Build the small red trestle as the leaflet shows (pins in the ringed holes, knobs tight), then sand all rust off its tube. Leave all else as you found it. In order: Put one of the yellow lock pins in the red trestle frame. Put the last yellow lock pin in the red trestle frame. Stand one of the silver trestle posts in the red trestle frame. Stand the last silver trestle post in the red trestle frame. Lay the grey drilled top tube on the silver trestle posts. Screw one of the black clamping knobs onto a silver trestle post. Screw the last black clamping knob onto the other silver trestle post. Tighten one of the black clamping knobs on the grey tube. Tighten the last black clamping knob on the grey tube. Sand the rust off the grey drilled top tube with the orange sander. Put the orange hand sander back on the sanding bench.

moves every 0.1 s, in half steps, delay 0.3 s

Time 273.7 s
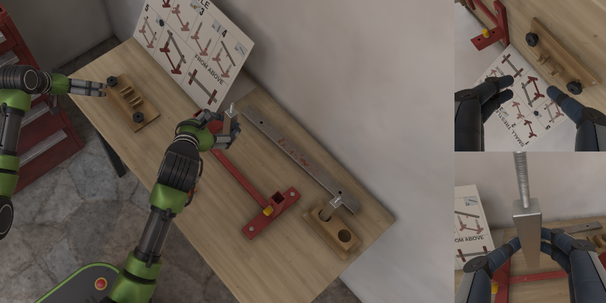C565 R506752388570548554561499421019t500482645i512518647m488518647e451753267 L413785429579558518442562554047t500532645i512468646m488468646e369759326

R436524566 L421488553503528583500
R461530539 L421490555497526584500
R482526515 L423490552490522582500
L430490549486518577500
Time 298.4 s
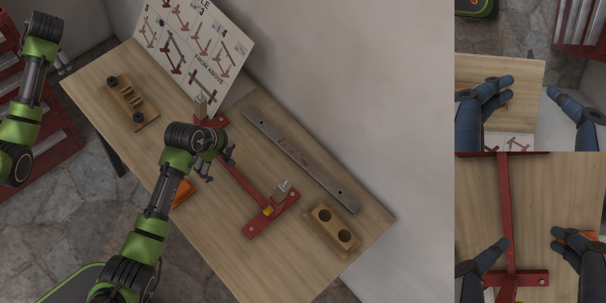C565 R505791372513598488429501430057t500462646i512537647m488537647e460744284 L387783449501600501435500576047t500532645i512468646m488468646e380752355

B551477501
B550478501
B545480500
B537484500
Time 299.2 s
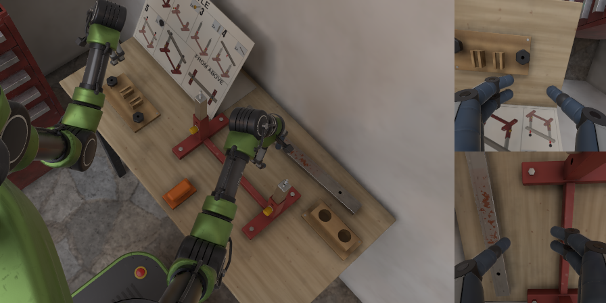C565 R543792383512599488429500430057t500462646i512537647m488537647e496744295 L424783460500600500435500576047t500532645i512468646m488468646e416752365

hold
hold
hold
hold
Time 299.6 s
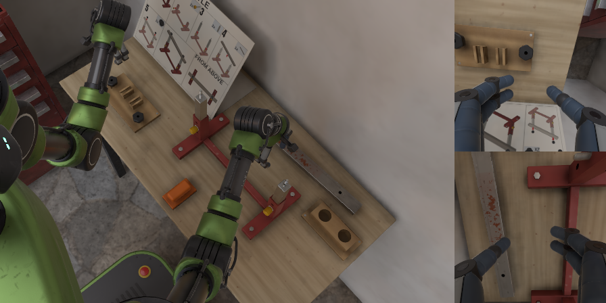C565 R543791382512599488429500430057t500462646i512537647m488537647e497744295 L424783460500600500435500576047t500532645i512468646m488468646e417752365

hold
hold
hold
hold
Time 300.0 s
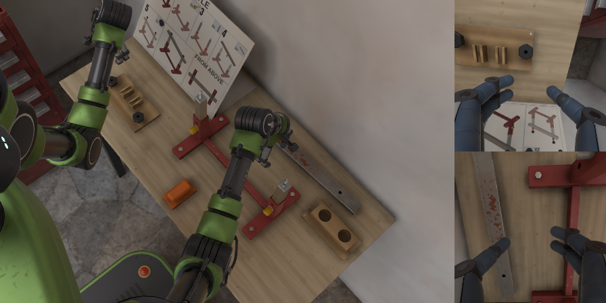C565 R544792383512599488429500430057t500462646i512537647m488537647e497744295 L425783460500600500435500576047t500532645i512468646m488468646e417752366

hold
hold
R514500504
R529502509
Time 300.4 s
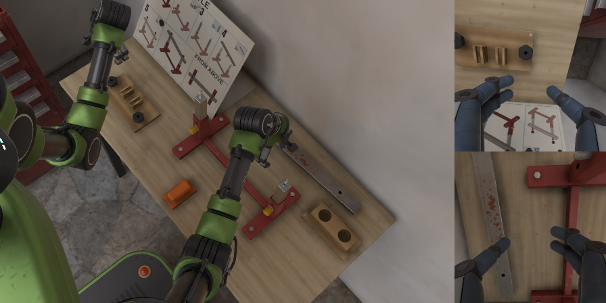C565 R544792383512599488429500430057t500462646i512537647m488537647e497744295 L425783460500600500435500576047t500532645i512468646m488468646e417752365

R553504520
R573506528
R588506533
R590506535
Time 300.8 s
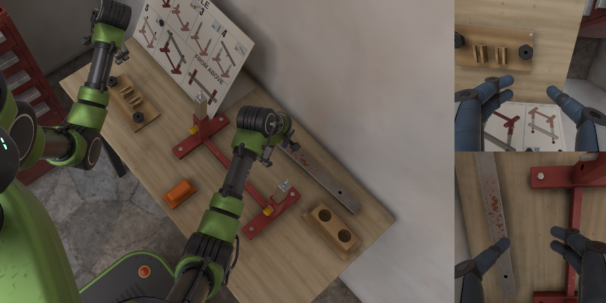C565 R547792384512598488429500430057t500462646i512537647m488537647e499743297 L425783460500600500435500576047t500532645i512468646m488468646e417752365

R577504528
R558502520
R536500511
hold
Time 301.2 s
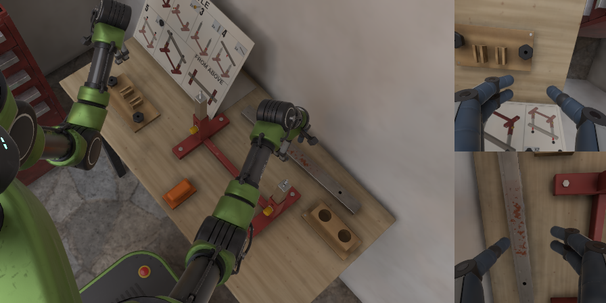C565 R560794390512599487429499430057t500462646i512537647m488537647e506735305 L425783460500600500435500576047t500532645i512468646m488468646e417752365

hold
hold
hold
R501512496
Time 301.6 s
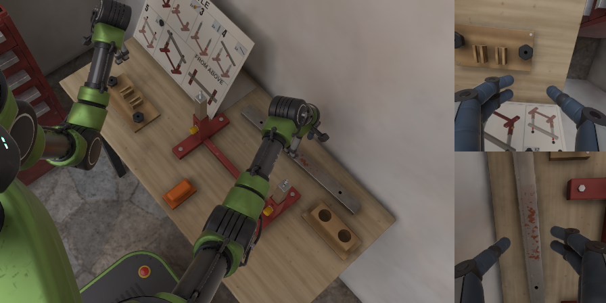C565 R565794391512599488429500430057t500462646i512537647m488537647e509732307 L425783460500600500435500576047t500532645i512468646m488468646e417752365

R501528496
R499552496
R499566496
R499574496
R499570496
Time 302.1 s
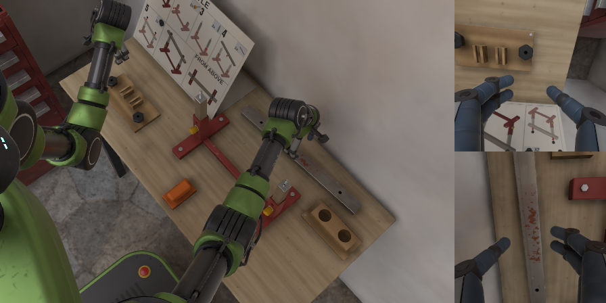C565 R565797391512598488429500430057t500462646i512537647m488537647e509731308 L425783460500600500435500576047t500532645i512468646m488468646e417752365

R499560498
R499548498
R499530496
hold
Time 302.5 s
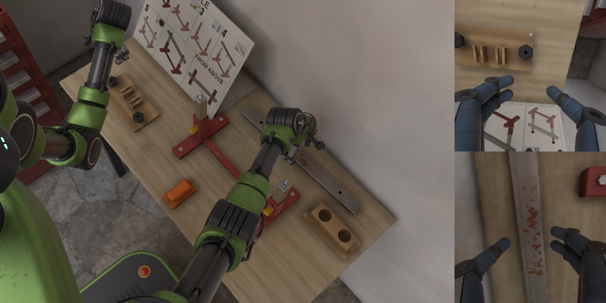C565 R565808391512598487429500430057t500462646i512537647m488537647e510728311 L425783460500600500435500576047t500532645i512468646m488468646e417752365

hold
R499500496
hold
hold
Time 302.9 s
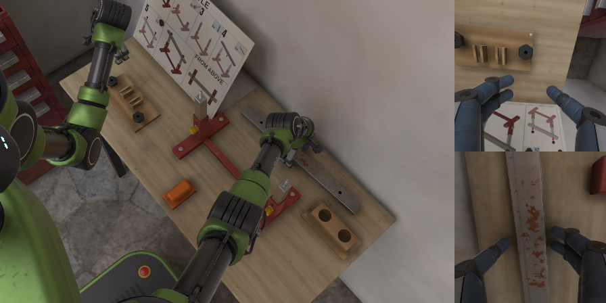C565 R565812391512599488429500430057t500462646i512537647m488537647e511725313 L425783460500600500435500576047t500532645i512468646m488468646e417752365

hold
Rt500504500i500496500m500496500
Rt500505500i500495500m500495500
Rt500505500i500495500
Rt500505500i500495500m500495500
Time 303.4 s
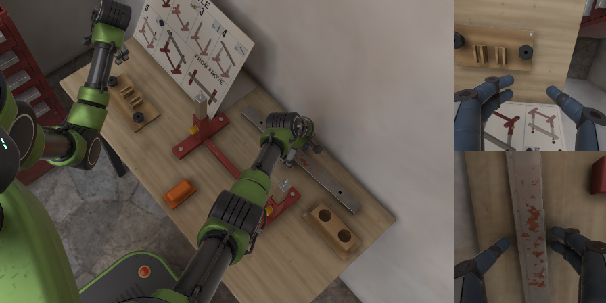C565 R565812391512599488429500430057t500462646i512537647m488537646e512725313 L425783460500600500435500576047t500532645i512468646m488468646e417752365

Rt500505500i500495500m500495500
Rt500505500i500495500m500495500
Rt500505500i500495500m500495500
Rt500505500i500499500m500495500
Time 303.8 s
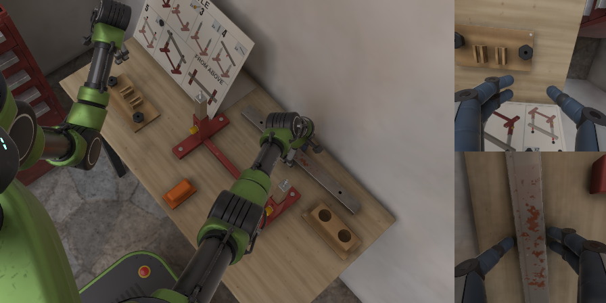C565 R565812391512599488429500430047t500469646i512531647m488534646e512725313 L425783460500600500435500576047t500532645i512468646m488468646e417752365

Rt500505500i500501500m500495500
Rt500501500m500495500
Rm500495500
Rt500502500i500499500m500499500
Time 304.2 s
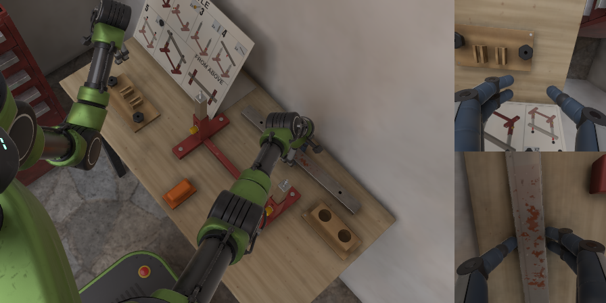C565 R565812391512599488429500430039t500474646i512529647m488531647e512725313 L425783460500600500435500576047t500532645i512468646m488468646e417752365

Rt500513496i500491498m500492498
Rt500524490i500482495m500483495
R500496494t500530485i500476492m500477492
R500478494t500529486m500477493
R498454494t500528487
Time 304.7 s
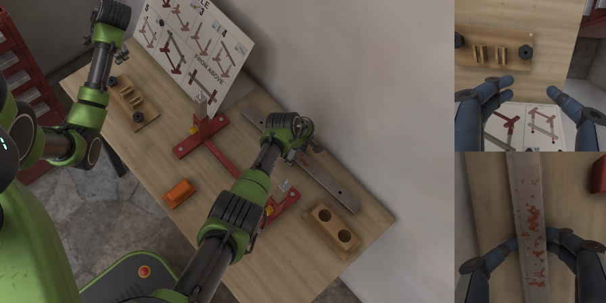C565 R565813391512599488429500430034t500477645i512528646m488529646e512725313 L425783460500600500435500576047t500532645i512468646m488468646e417752365

R499416496t500527488i500476492
R499386498m500476493
R497362497
R497354497
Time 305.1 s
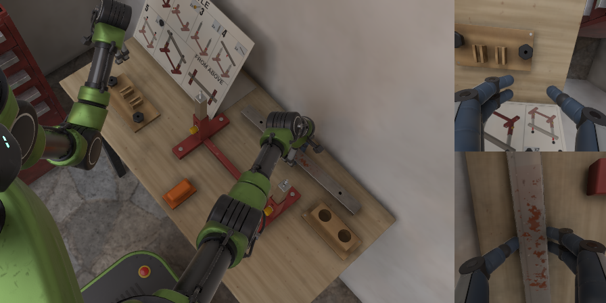C565 R565808391512599488428500430033t500478644i512529646m488529646e510729310 L425783460500600500435500576047t500532645i512468646m488468646e417752365

R497350497497500499500
R499352496
R497352497497502499500
R497352497
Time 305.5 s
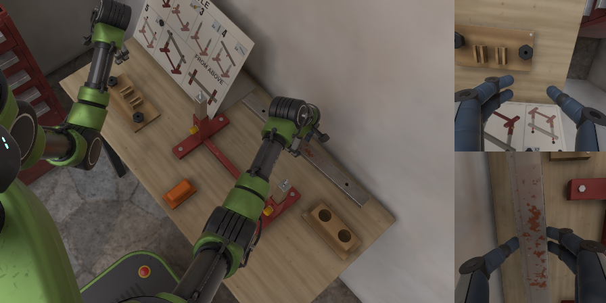C565 R565788391512599488429500430033t500478644i512529646m488529646e508733306 L425783460500600500435500576047t500532645i512468646m488468646e417752365

R497352497497504499500
R499352496
R496354495
R490356491497502499500
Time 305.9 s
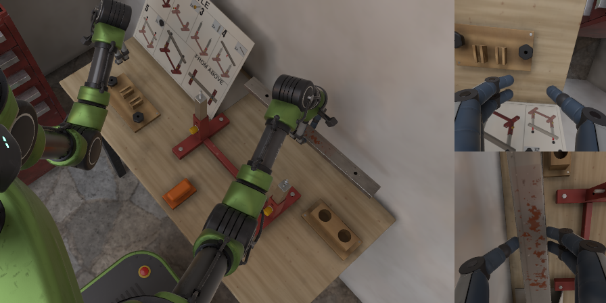C565 R565766391513598487428500431033t500478644i512529646m488529646e509730309 L425783460500600500435500576047t500532645i512468646m488468646e417752365

R472368474497502499500
R451384456497504497500
R425416437
R407448426
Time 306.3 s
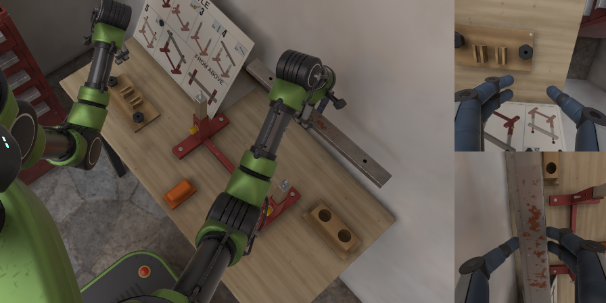C565 R563745390513598486427500432033t500478644i512528646m488529646e510725313 L425783460500600500435500576047t500532645i512468646m488468646e417752365

R389474428497504499500
R378488440
R368494461
R364498479
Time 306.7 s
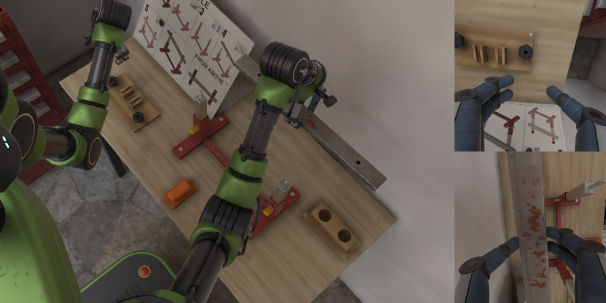C565 R551735381514598486426501433033t500478644i512529646m488529646e505730310 L425783460500600500435500576047t500532645i512468646m488468646e417752365

R362504492
R369510501
R401522502
R437530501
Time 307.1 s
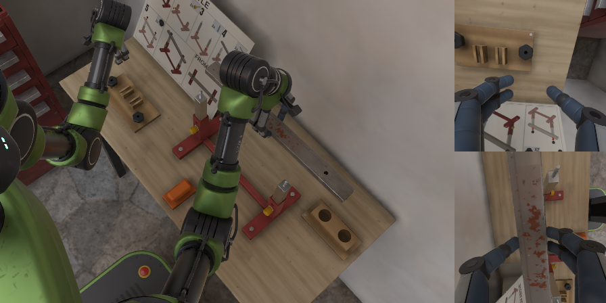C565 R531735376514598485425501433033t500478644i512529646m488529646e494736308 L425783460500600500435500576047t500532645i512468646m488468646e417752365

R470528498
hold
hold
hold
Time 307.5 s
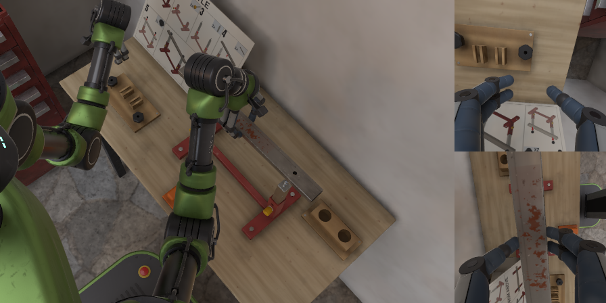C565 R518740377514598484425500434033t500478644i512529646m488529646e488738306 L425783460500600500435500576047t500532645i512468646m488468646e417752365

hold
hold
hold
hold
hold
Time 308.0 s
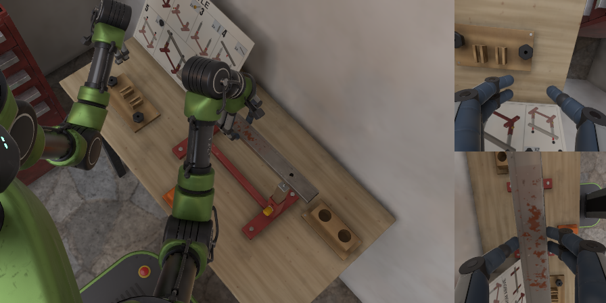C565 R518741377514598484425500434033t500478644i512529646m488529646e488738306 L425783460500600500435500576047t500532645i512468646m488468646e417752365

R499498498500502500500
R499500498500504500500t500526489i500475492m500476492
R499502498
R501504497503504501500
R501506497
R501506496
R499506496
